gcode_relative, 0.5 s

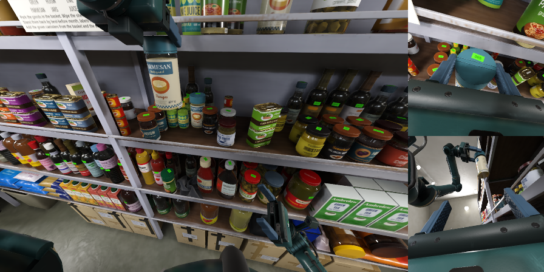R 357 -117 1046, 12 65 75, 99 -17 -1, 100. L 443 169 1440, 91 0 -42, 0 -100 1, 70. Base. Head 10 35. Camera 116 15 1439, 81 14 -57, 17 -98 0

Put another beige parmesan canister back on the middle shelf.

T2 G91 G1 X59.0 Y-4.0 Z-95.6 A-0.1 B-0.1 C1.5 S60.4
